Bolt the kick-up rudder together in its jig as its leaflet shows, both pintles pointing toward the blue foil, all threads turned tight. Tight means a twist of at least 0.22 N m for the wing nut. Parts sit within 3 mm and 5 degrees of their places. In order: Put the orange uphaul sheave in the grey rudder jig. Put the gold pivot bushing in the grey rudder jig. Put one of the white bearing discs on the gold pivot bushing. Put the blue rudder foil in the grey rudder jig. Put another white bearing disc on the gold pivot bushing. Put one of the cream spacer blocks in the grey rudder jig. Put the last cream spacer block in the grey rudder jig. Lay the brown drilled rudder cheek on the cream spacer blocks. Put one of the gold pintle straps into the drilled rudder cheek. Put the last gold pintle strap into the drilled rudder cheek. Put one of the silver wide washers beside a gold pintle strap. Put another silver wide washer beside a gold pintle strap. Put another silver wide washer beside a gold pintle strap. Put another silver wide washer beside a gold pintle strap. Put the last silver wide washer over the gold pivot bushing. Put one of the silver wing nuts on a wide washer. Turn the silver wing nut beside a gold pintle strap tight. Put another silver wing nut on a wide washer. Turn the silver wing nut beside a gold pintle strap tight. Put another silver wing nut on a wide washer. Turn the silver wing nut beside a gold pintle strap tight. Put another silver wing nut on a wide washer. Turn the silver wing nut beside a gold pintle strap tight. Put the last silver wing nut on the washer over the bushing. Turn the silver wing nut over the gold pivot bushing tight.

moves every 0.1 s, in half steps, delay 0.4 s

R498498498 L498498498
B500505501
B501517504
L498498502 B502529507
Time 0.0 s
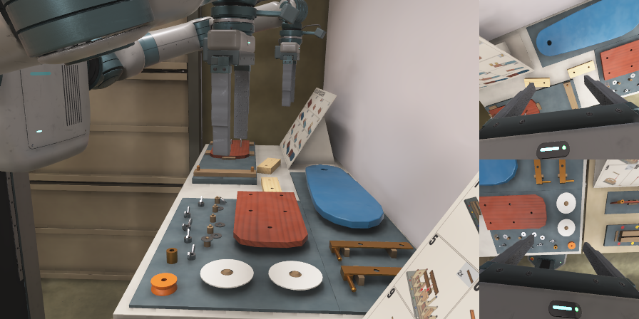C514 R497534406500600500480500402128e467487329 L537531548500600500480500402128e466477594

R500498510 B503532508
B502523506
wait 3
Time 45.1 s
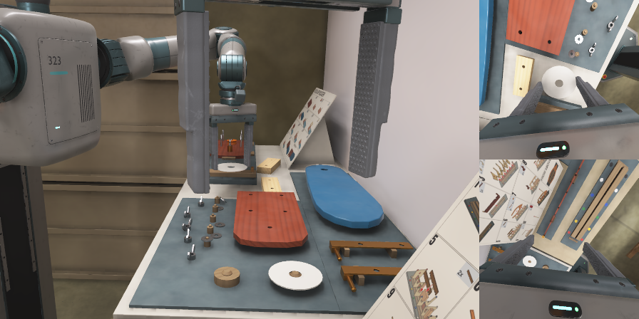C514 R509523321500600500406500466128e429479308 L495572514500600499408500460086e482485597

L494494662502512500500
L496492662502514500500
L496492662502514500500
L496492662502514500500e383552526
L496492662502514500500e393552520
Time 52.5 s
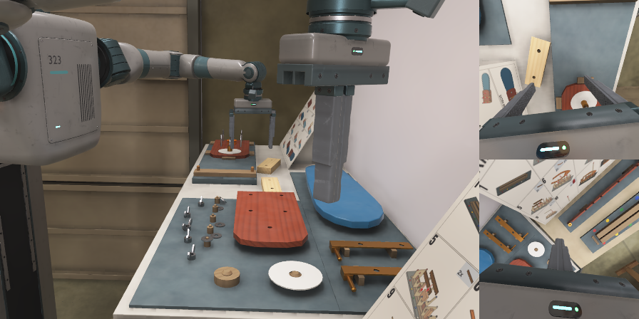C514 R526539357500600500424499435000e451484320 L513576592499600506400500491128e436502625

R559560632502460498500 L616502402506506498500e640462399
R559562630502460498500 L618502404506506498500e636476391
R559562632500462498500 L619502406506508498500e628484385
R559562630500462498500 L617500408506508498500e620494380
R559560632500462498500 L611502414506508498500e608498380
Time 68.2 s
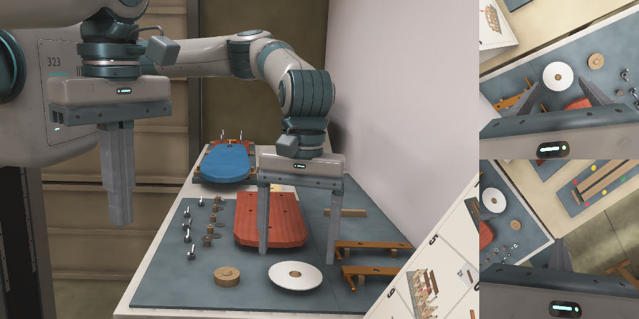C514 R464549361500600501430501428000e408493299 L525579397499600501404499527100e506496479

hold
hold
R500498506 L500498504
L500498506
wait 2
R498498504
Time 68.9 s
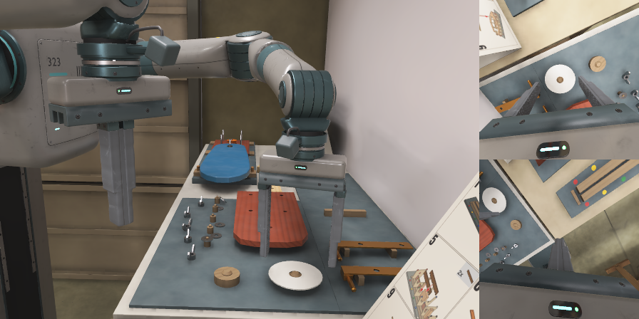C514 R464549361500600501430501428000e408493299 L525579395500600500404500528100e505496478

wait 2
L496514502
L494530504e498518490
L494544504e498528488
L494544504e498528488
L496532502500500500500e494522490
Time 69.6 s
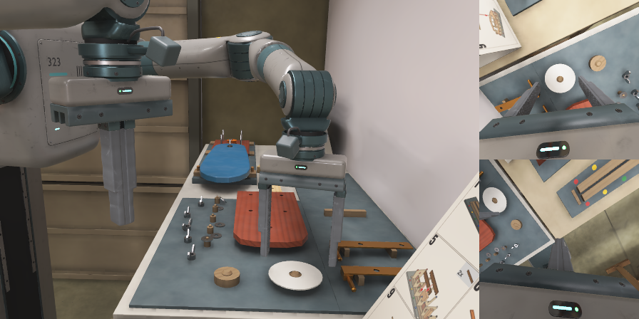C514 R464549362500600501430501428000e408493299 L525579396500600500404500528100e506496478

L498518502
hold
hold
hold
hold
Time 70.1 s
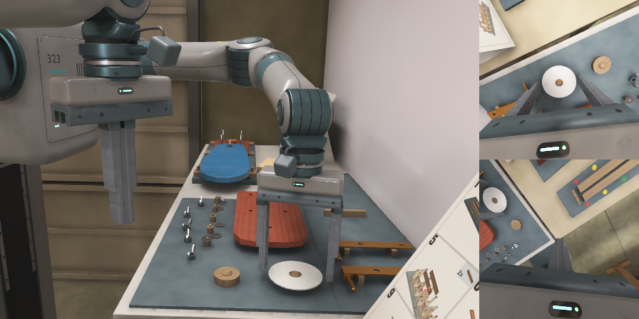C514 R464549362500600501430500428000e408492299 L525586396500600500404500528100e505500477

L498498502500500500460
L498498502500500500460
L498498502500500500460
L498498502500500500490
L498494504500500500490
L498474504500500500490
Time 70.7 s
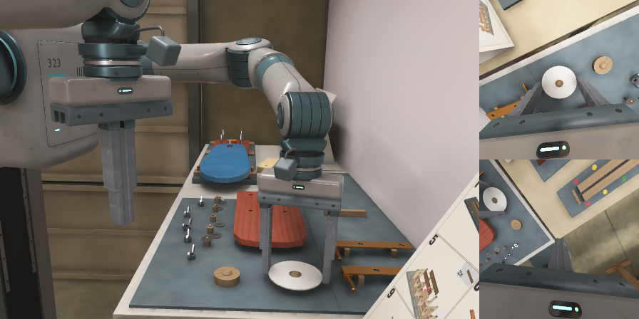C514 R464549362500600501430501428000e408493299 L525587396500600500404500528086e505500477

L500452508500502500500
L505430536500506500500
L509424572500512500500
L516432611500518500500e534450607
L521444637500522502500e535456629
L523456649500524502500e531462637
L522462655502526502500e523466643
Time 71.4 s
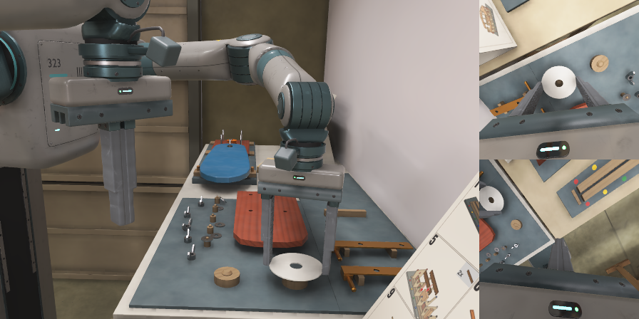C514 R464549362500600501430501428000e408493299 L525582397500600500404500529086e506497479

L522464657502526502500
L522466657502526502500
L521468653502526502500
L521470643500524500500e497488628
L516476617500520500500e492486606
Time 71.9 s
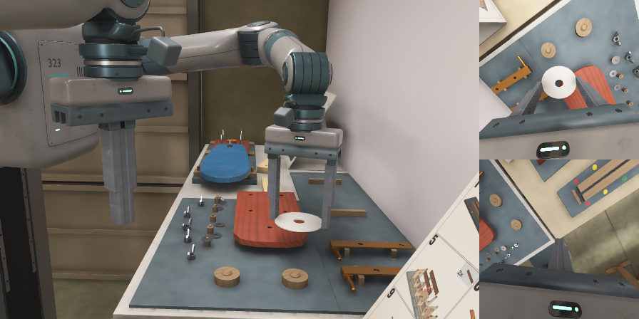C514 R464549362500600501430501428000e408493299 L529571420500600500409501541086e512488503

L511482588500514500500
L506488554
hold
L500496512502502500500
hold
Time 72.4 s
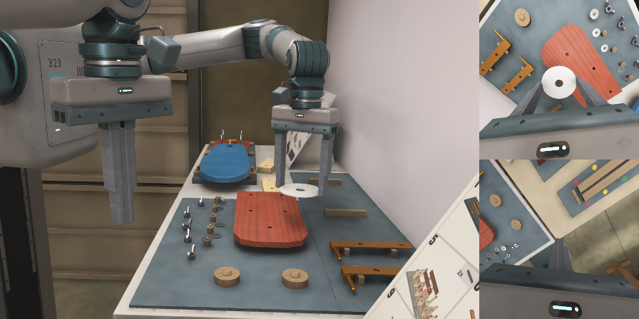C514 R464549362500600501430501428000e408493299 L533566448500600500417500556086e513484530

hold
hold
B500501503
B501506513
B502513528
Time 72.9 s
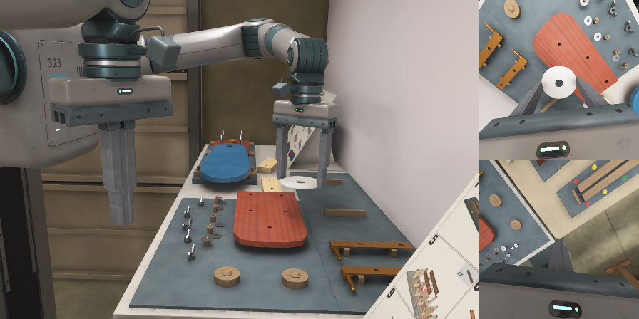C514 R464549362500600501430501428000e408493299 L534564454500600500419500559086e512483535

B503520543
B503525556
B503530566
L498496502498500500500 B503533573
L496496500 B503535576
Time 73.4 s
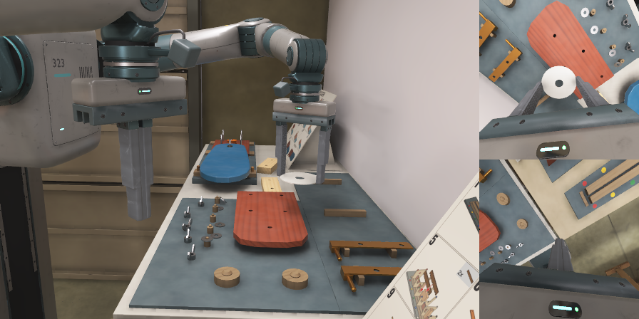C514 R468550367500600501433501426000e415493302 L535564461500600501417499556086e510483542

B503535577
B504533574
B504530568
B503526558
B502521546
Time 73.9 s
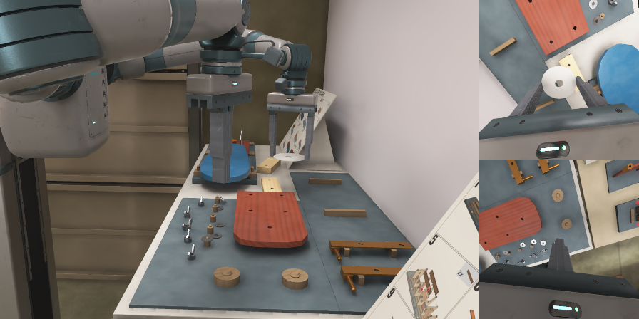C514 R495549411500600501455501411000e456493330 L535564520500600500405500532086e492483586

B502514532
L498496496502500500500 B501507516
hold
hold
hold
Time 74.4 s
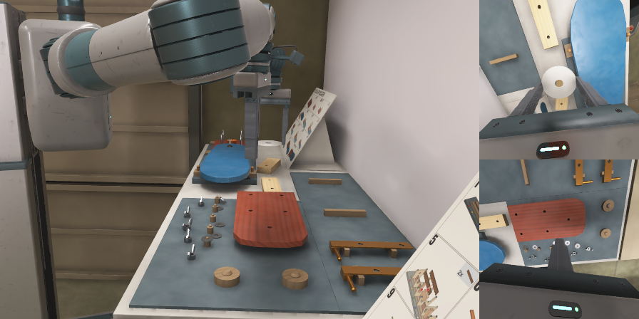C514 R507549450500600500474500403000e487493365 L523565565500600499401500512086e466483623

hold
hold
L483500517500504500500
L467502533500508500500
L442504558500512500500
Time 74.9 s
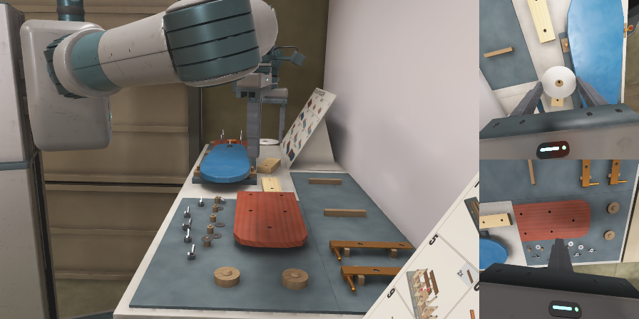C514 R508549452500600501476501403000e491493370 L522564567500600501401500510086e462483626

L423506579500516500500
L407508595498520500500e413506589
L398510602498522500500e401508593
L396512606500522500500e393506590
L396512606500522502500
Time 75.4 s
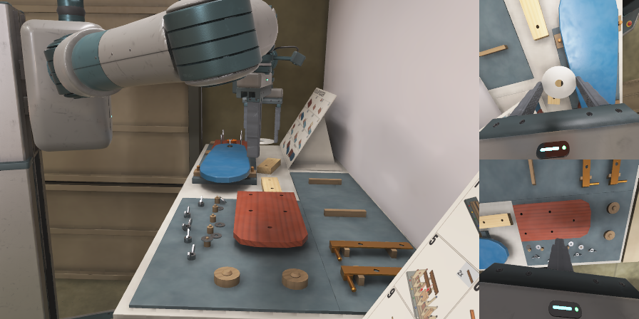C514 R508549452500600501476501403000e491493370 L519565571500600501401500513086e459484630

L400510602500522502500
L407510595500520502500
L423508577500516502500
L442506556500512500500
L463502533
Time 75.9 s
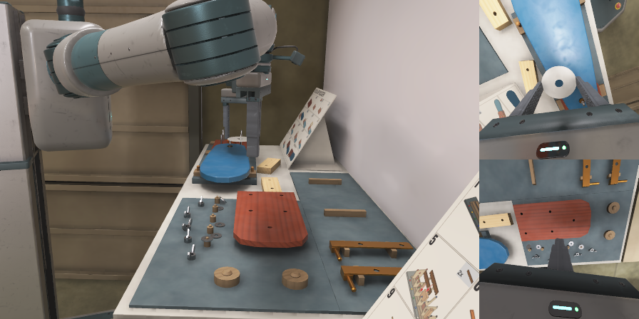C514 R507549452500600501476501403000e491493370 L499567592501600500404501528086e440485648

hold
hold
hold
L498498502
hold
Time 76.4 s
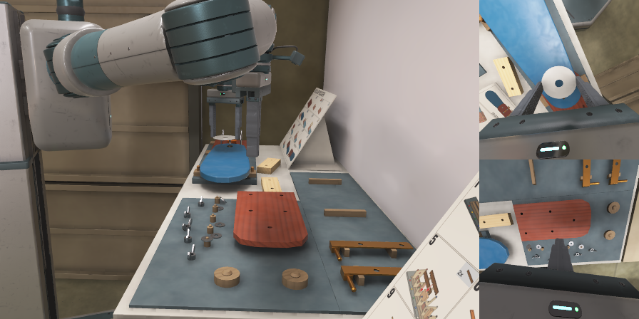C514 R507549453500600501476501403000e491493370 L487569604500600499407501537086e423488658

hold
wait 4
L505500518
L513500538
L522502561
L525504571500500500500e488504506
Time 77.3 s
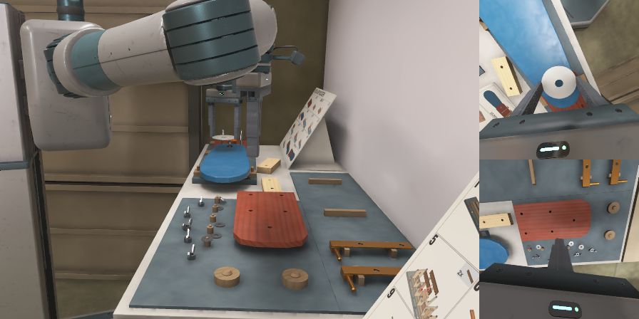C514 R508549453500600501476500403000e491493370 L486569605500600500407500537086e421488659

L522520563
L514536547
L507548526
L502550512
L500544504
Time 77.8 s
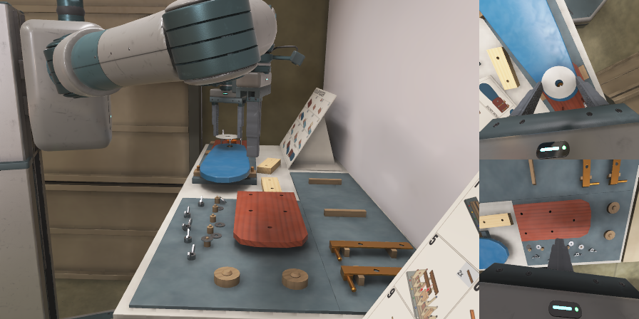C514 R507549453500600501476500403000e491493370 L490569613500600499407500537086e419489660

L498534500
L498522500
hold
hold
hold
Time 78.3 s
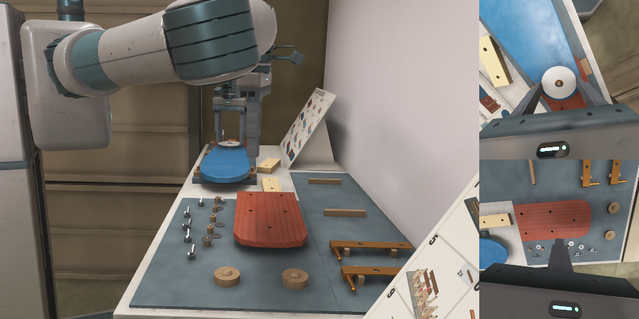C514 R508549453500600501476500403000e491493370 L491578618500600500407500537086e419493660

L498502500500500500515
hold
hold
hold
L498492500
L498474500
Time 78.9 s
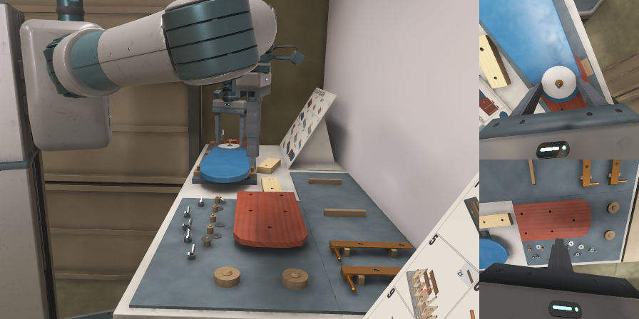C514 R507549452500600501476501403000e491493370 L491579618500600500407500537086e419494660

L508454490
L527440471e537466479
L552444448500498500460
L575460427500498500460
L589484415500496500460
L595502409
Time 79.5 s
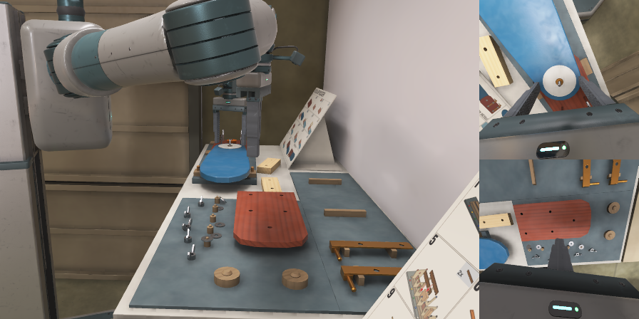C514 R508549453500600501476500403000e491493370 L492576617500600500407500537101e419493660

L597518407e617504422
L595528407500498500500
L591534409500496498500
L585536415
L573532429
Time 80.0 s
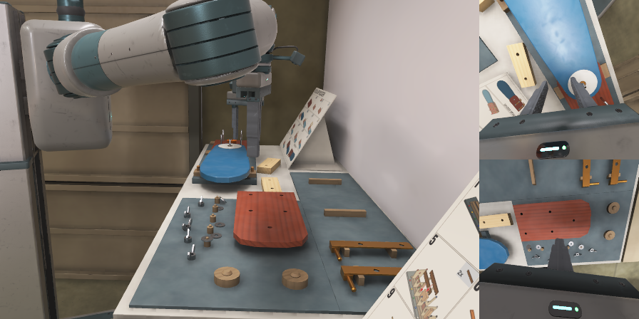C514 R508549453500600501476500403000e491493370 L507571604499600500407499536060e435489652

L556526446500498498500
L537518465
L519510481
hold
hold
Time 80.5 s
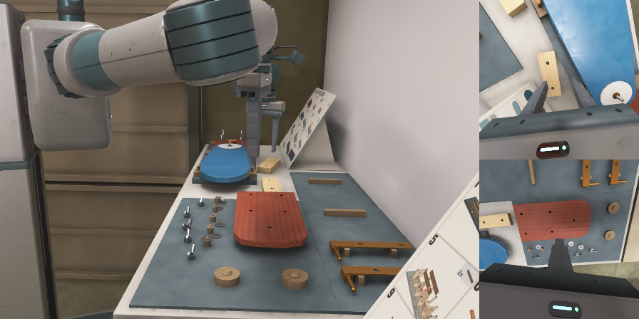C514 R508549452500600501476500403000e491493370 L523577588499600500406499534060e454492637

hold
L498516500
L496534500
L496548500e508528494
L496548500e506524494
L498536500
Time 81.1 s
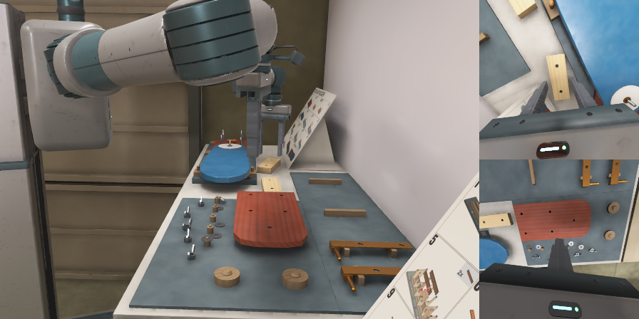C514 R507549452500600501476501403000e491493370 L527579584500600500406500533060e459494632

hold
hold
hold
hold
hold
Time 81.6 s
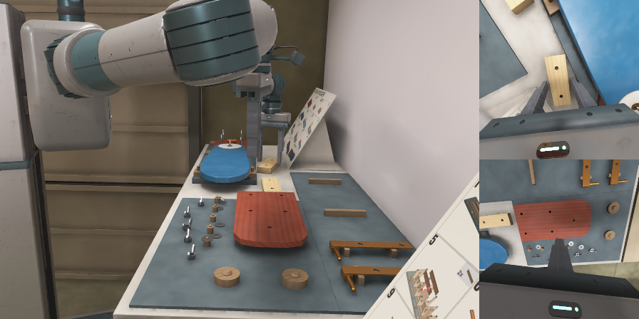C514 R508550452500600501476501403000e491493370 L527587584500600500406500533060e460498632

L496498502500500500460
L496498502500500500460
L496498502500500500490
L498498502500500500490
L498494500500500500490
L498474500
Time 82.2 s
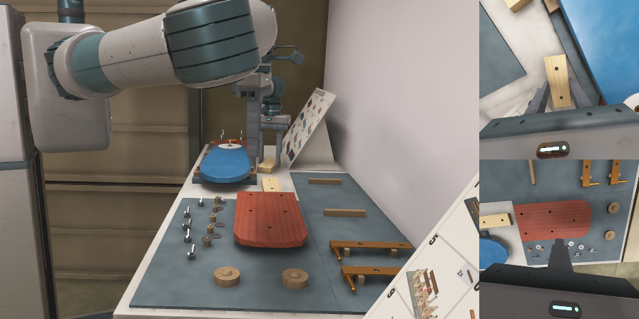C514 R508549452500600501476501403000e491494370 L527588584500600500406500533049e460498632

L498450502
L494422510500494500500
L487408522500484500500
L477416541500470500500e467450527
L470432557500458500500
L466452567500452500500
L463464573500448500500
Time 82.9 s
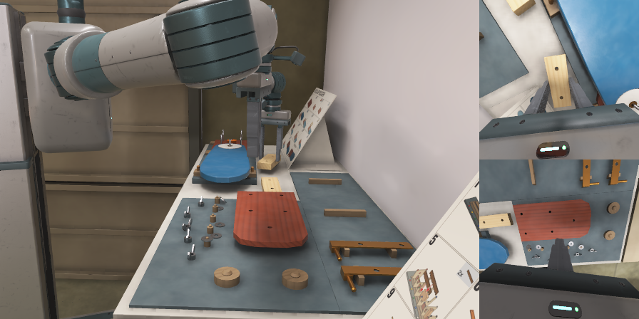C514 R508549452500600501476501403000e491494370 L527582584500600500406500533049e459496632

L463470573500446500500
L461476573500446500500
L461478573500446500500
L461480573500446500500e451488536
L463482575500444500500e451488534
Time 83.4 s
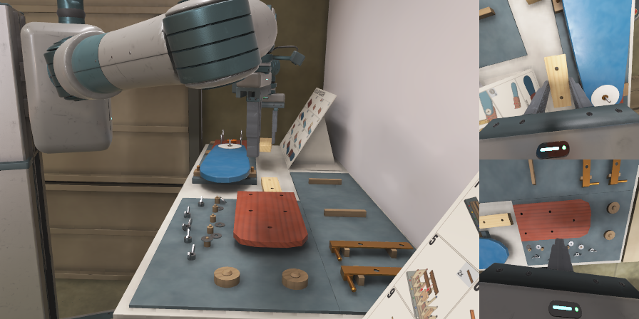C514 R508549452500600501476501403000e491494370 L522570594500600500400500508049e451488639

L463484573500444500500e453492532
L463486573500446500500e451494532
L461488573500446502500e451494530
L461490573500446502500
L461490573500446502500
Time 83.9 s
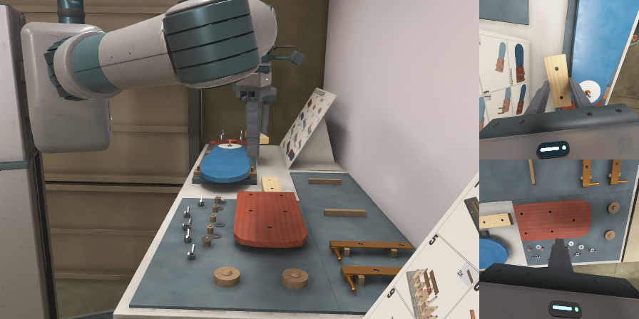C514 R508549452500600501476501403000e491494370 L516566608500600500404500473049e441486647

L463492573502446500500
L463492573502446500500
L463494573502446500500
L461494573500444500500
L461496573500446500500e451504522
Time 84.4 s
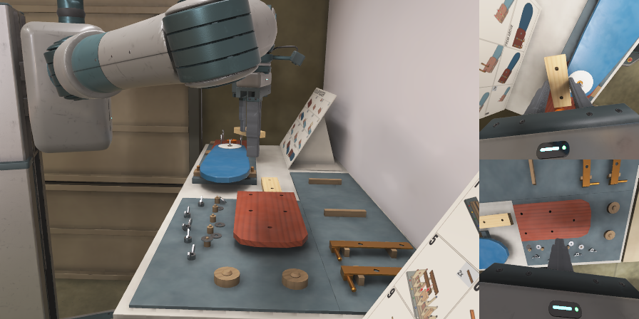C514 R507549453500600501476501403000e491494370 L509564621500600500420500440049e431484653

L461496573500446500500e451500520
L463496573500446500500e453500518
L463494573500446500500e457502516
L463496573500444500500e457506516
L463498571502446500500e459506515
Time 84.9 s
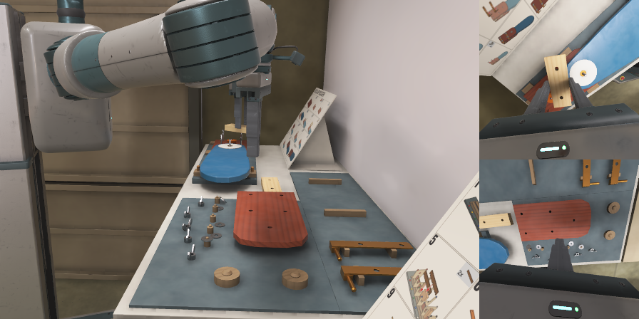C514 R507549453500600501476501403000e491494370 L503563634500600500443500418049e421485658

L468498561502452500500e468504511
L472498551502462500500
L481496533500474500500
hold
hold
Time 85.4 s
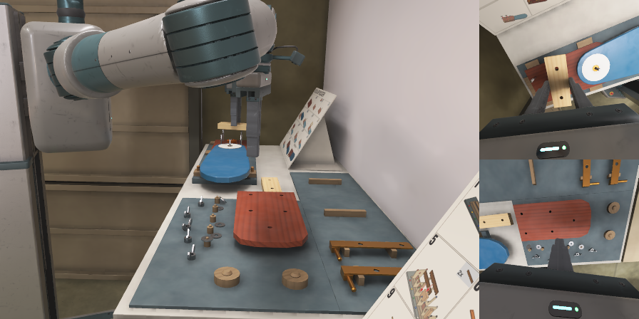C514 R507549453500600501476500403000e491494370 L496563648500600500476500403049e412486662

hold
L498498500
hold
hold
hold
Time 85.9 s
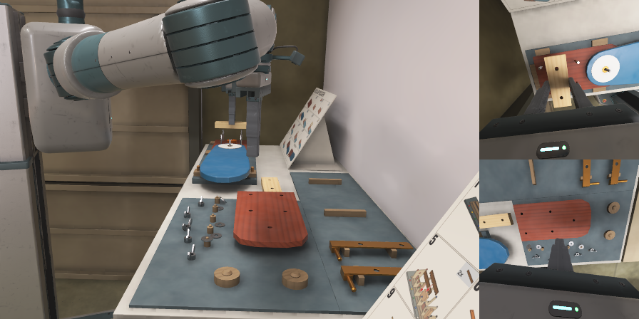C514 R507549453500600501476500403000e491494370 L492563656500600500497500400049e408486663

L498498498
L498498496
hold
hold
hold
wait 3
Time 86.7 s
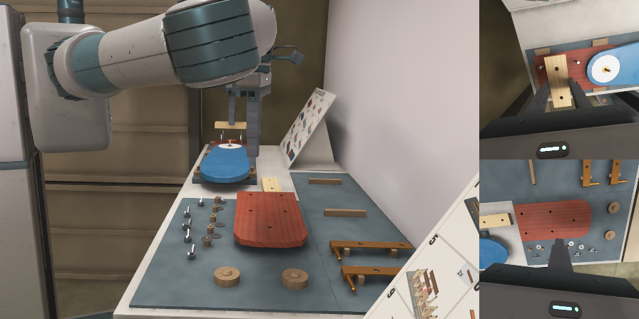C514 R507549453500600501476500403000e491494370 L492563656500600500497500400049e408486663

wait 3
Re502490500 L499498516e504494500
L499498536e504492500
L500500556
L500502568
L500506560
L498508548
L499514528
L498518514
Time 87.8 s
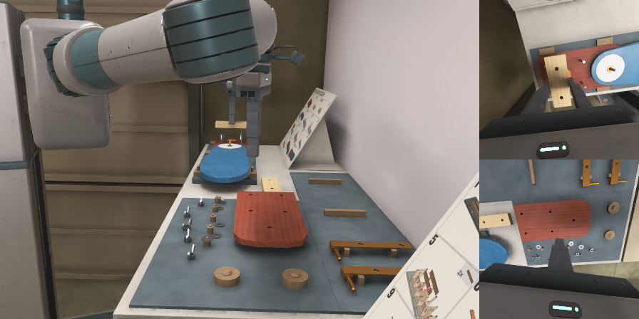C514 R507549453500600500476500403000e491493370 L492563661500600499497499400049e408485663

L498520506
L498520502
hold
hold
hold
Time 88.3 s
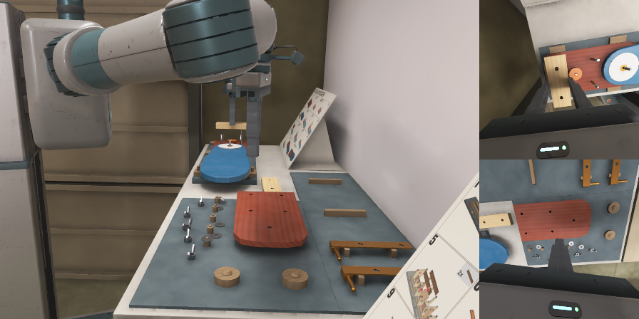C514 R507549453500600501476500403000e491493370 L492566669500600500497500400049e408487664

L498498498
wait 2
L498508498
L498520498
L498532498
L498536500
